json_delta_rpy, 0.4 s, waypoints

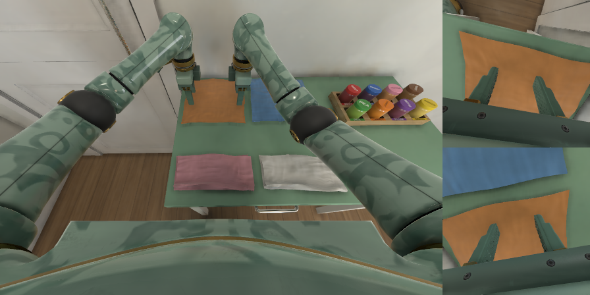R 607 -70 870, 0 0 -100, -100 1 0, 56. L 609 114 872, 0 0 -100, 100 0 0, 56. Base. Head 0 62. Camera 162 0 1283, 47 0 -88, 0 -100 0

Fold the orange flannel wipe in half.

{"right": {"position": {"x": 34.5, "y": 5.7, "z": -38.2}, "rotation": {"roll": -0.1, "pitch": 0.5, "yaw": 1.0}}, "left": {"position": {"x": 26.9, "y": 9.1, "z": -39.0}, "rotation": {"roll": 0.0, "pitch": 0.7, "yaw": 1.0}}, "base": {"forward": -0.1, "left": 0.1, "turn_left": 0.0}}
